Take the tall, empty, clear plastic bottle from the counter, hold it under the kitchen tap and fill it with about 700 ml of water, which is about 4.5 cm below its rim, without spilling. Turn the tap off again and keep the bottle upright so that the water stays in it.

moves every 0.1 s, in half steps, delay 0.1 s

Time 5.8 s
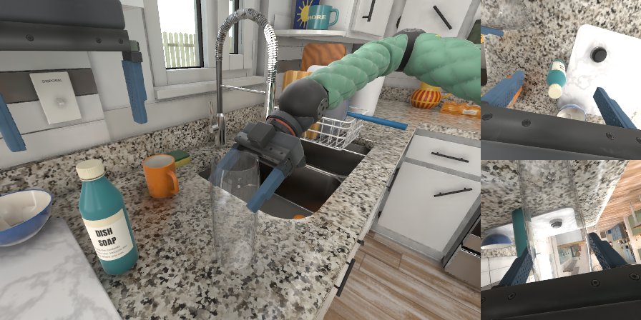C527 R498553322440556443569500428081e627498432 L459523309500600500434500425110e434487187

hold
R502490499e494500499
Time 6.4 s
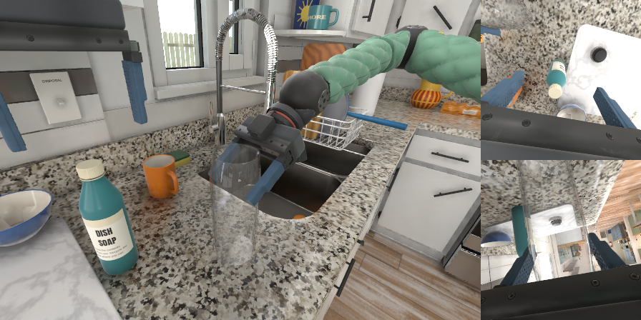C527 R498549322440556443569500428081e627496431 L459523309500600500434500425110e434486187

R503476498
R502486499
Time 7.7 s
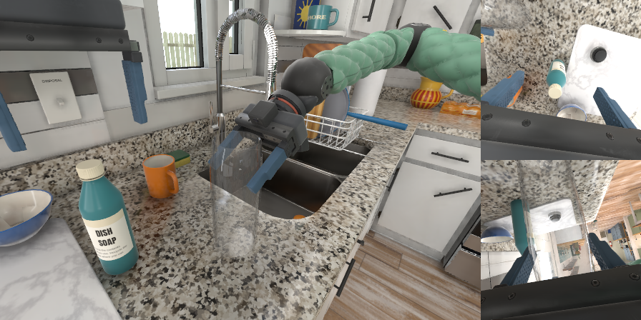C527 R498545322440556443569500428081e629495431 L459523309500600500434500425110e434486187

R507496507501504502500e504500499 L512498504502502503496
R513496520501508502500e524498503 L521502510506504506486
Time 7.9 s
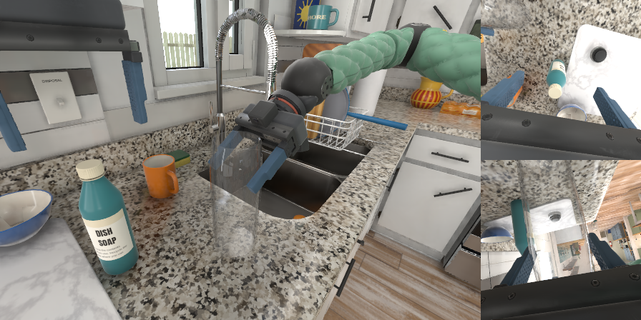C527 R499545323439556444568500427081e629494431 L459523309499600500434500425110e434486187

R523496542500514500500e547500505 L538506520510508508500
R532496563500522500500e568504505 L550510532513512513478
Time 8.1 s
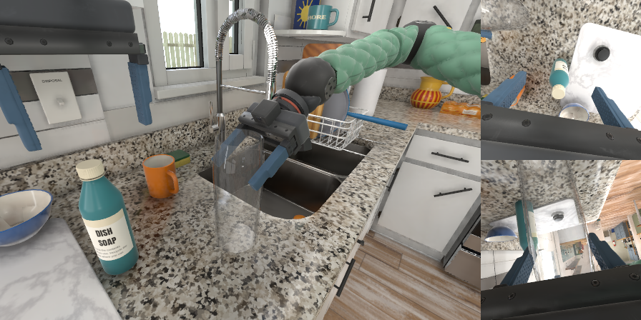C527 R500545325438556446566500425081e631493431 L461524311498600503432500426096e434486187

R540496581500528500500e587510504 L561514548518514517500
R547496596500532500500e602518501 L567518561522516519487
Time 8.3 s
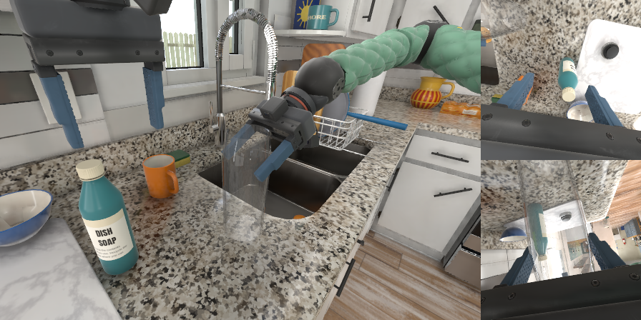C527 R505545335431556454556500417081e645493431 L469526316491599511428501431082e434485192

R548496600500534500500e605524499 L564518570525518519500
R546496601500536500500e603530496 L556518580527520518490
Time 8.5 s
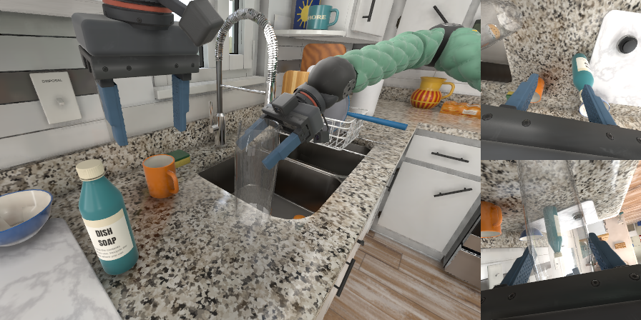C527 R510544347426556463545500411081e658496431 L476528324485597520423501436069e433485198

R546496597500534500500e595532491 L545520588526520517500
R546496597500534500500e590532488 L533520596524518515493
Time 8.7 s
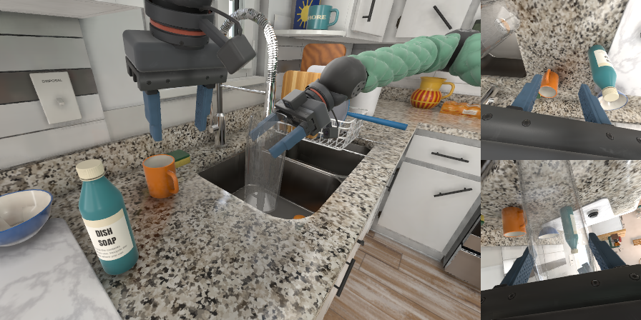C527 R515544358422556473533500406081e669499430 L481531334480593531418502442059e433485206

R545500595502534499500e582532486 L519518600522518512500
R545504595502536499500e577534485 L510516604521518510497
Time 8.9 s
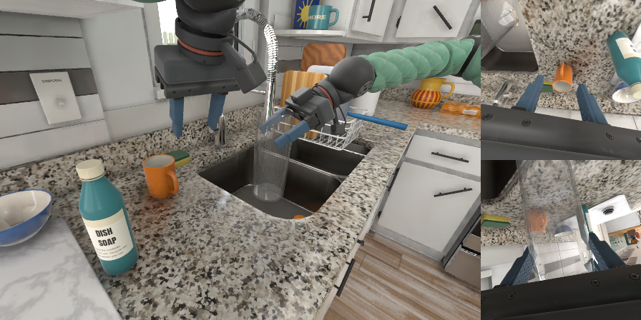C527 R520544369419556483521500402081e680503428 L484533345479589539415502448052e433485214

R536518586500536500500e556534487 L498516605520516508500
R525536577500536500500 L491514605520516508497
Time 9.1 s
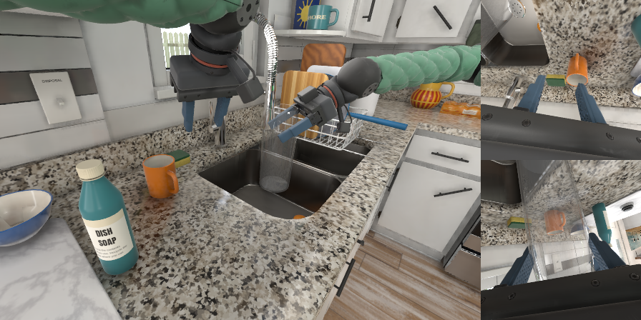C527 R525546379417556494507500400081e687507426 L484535357479586547411503454049e433488222

R512562564500536500500 L485514607517514508500
R503578551500536500500 L485512604516514506496e502532571
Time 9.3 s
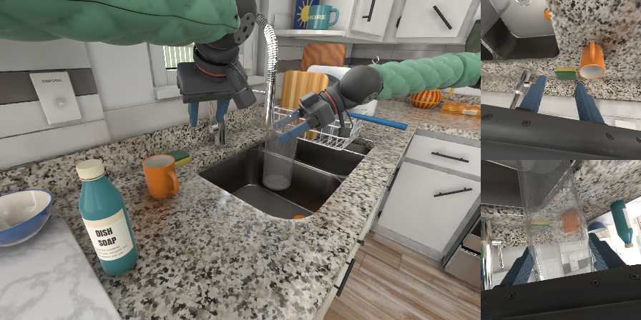C527 R526551385417556503497500400081e689509426 L484536366479583552409503458046e433489226

R498590544500536500500 L485514604519514507500e505530569
R495592542502534499500 L486514605519514507497e506536570
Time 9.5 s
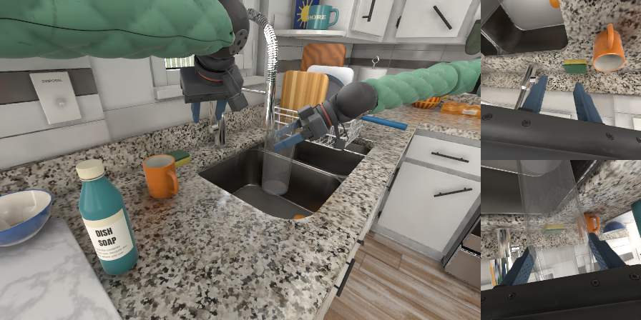C527 R526560391418556514483500401081e689513426 L482538378480579558407504463042e433492233

R492580549502530499500 L486512605517514508500e508536569
R490558557500526500500 L485512604517514508497e511538570
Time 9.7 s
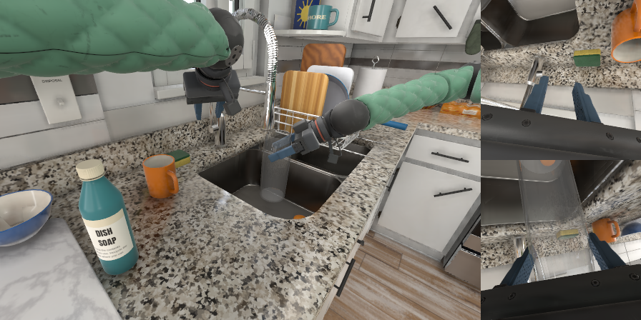C527 R526572398421556526469500405081e685519428 L481540393482574565405503470039e434496244

R491534562500522500500 L487512603519514507500e511542567
R490514564500518500500 L487510603518516505496e514542568
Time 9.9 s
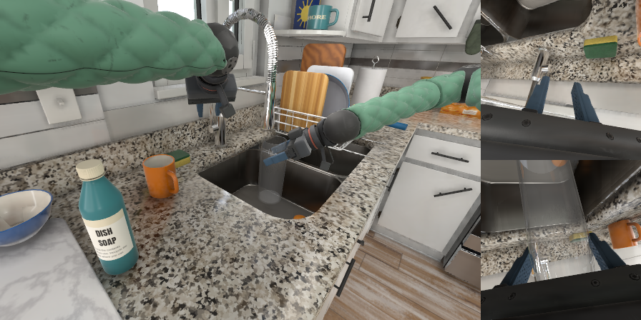C527 R525576404423556531462500407081e684520429 L480542401483571569404503474036e435498247

R490504567500516500500 L487510603516514506500
R489498563500514500500 L485512604517514508500
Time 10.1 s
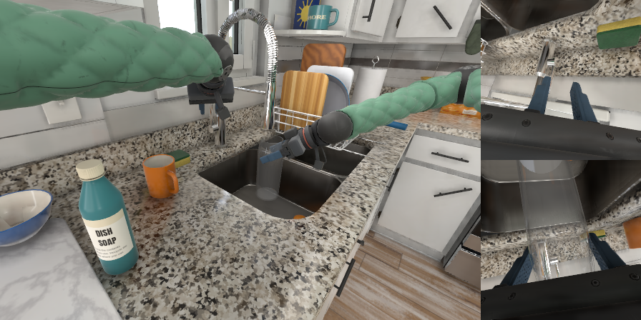C527 R524578411425556536457500410081e683521429 L479543413487566574402503480032e437501254

R492496546502510499500 L485514604516512506500
R495494528 L485516599512510504500e531538578
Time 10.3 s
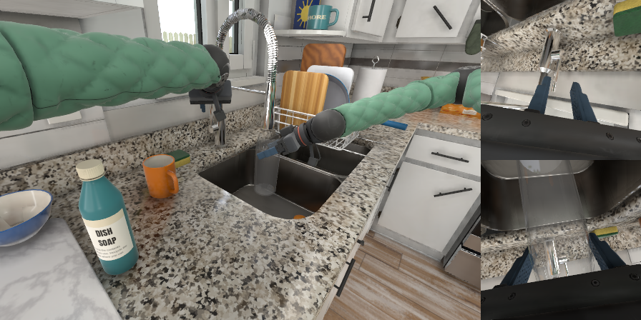C527 R522578419428556540452500412081e682521429 L478545428490561579401501486032e440508265

R498494511501502502500 L487516588509506503500e534528576
L487514571504500502497
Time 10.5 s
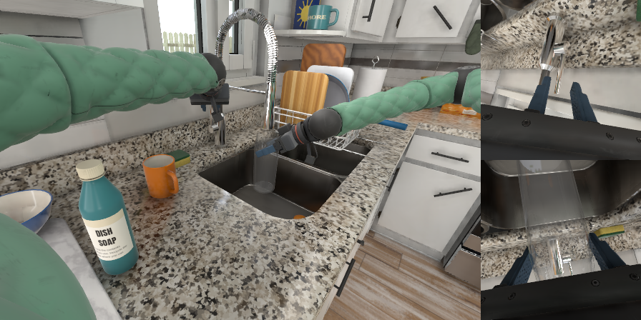C527 R522578421428556540451500413081e681521429 L477547436491559581401500489032e442509269

R502496496 L489510555503498501497
L491504544
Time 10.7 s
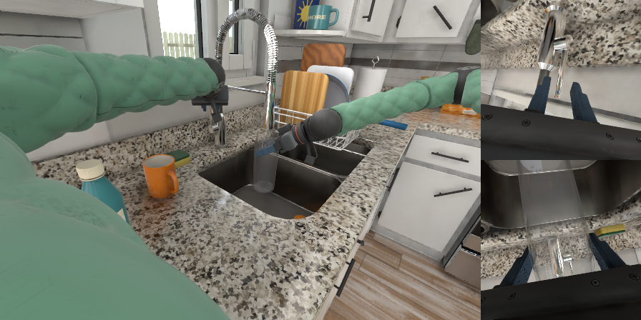C527 R522578421428556541451500413081e682521429 L476549444491558581401500489029e445510275

L491502533
L494502523500500500500
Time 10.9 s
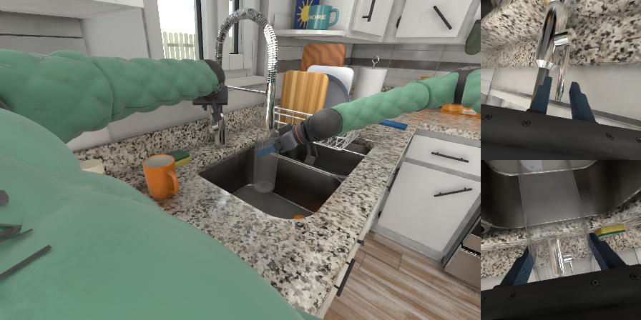C527 R522578421428556541451500413081e682521429 L475550448491557581401500489029e447512279

L497500509
hold
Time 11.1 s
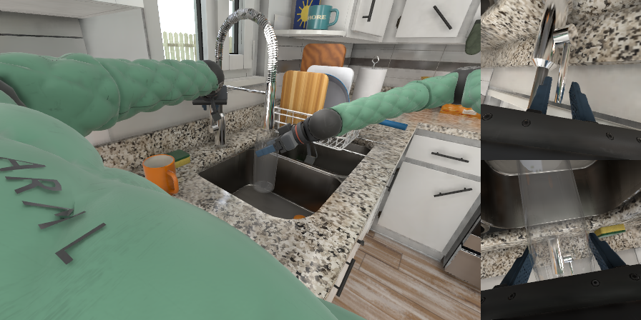C527 R522578421428556541451500413081e682521429 L475550451491558581401500489029e449513282

hold
hold
L501496497
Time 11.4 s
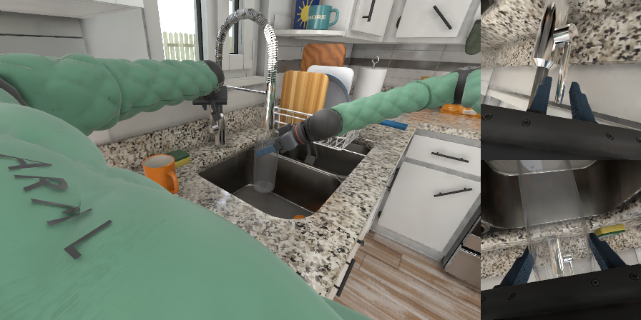C527 R522578421428556541451500413081e682521429 L475550451491557581401500489029e449513282

hold
R498496497
R497494495 L501494494
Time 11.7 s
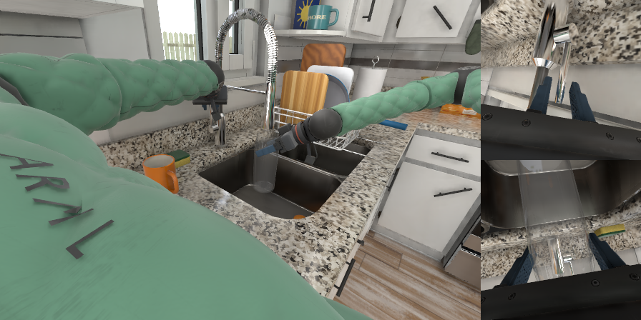C527 R522578421428556541451500413081e681521429 L475550451491557581401500489029e449513283

hold
hold
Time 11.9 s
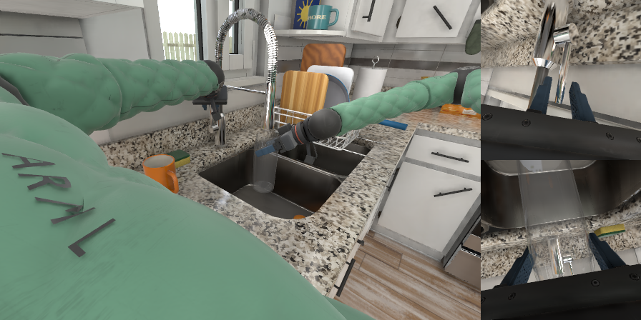C527 R522578421428556541451500413081e681521430 L475550451491557581401500489029e449513282

R501496497
hold
L501496497500500500497
